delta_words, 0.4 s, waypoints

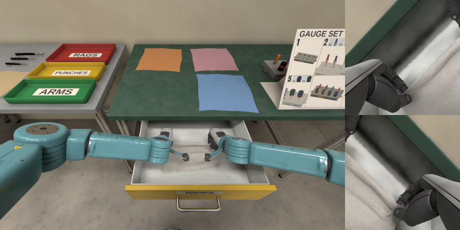R 176 587 337, -1 99 10, -6 -10 99, 0, tips 16 42 123, 21 58 125, 4 55 124. L -20 587 338, 0 99 10, -5 10 -99, 3, tips 15 -39 123, 19 -56 125, 4 -58 125. Base. Head 0 49. Camera 1311, 0 75 66, 100 0 0

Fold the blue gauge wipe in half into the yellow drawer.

R down 2 away 8 tipaway 4 open 25t499483501i500510500m500513501 L away 8 tipaway 4 open 24t500515502i502488501m500490501 B500500500
